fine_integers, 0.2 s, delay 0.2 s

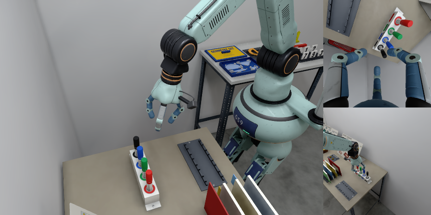R 513 56 219, 20 -2 -98, 97 -12 20, 55, tips 0 -35 147, 30 18 146, -31 18 147. Base. Camera 772 593 759, -34 -70 -63, -90 44 0
51301,5592,21923,22347,19771,2005,5463,0,-3546,14662,3045,1774,14630,-3051,1766,14659,0,0,0

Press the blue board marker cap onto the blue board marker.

done
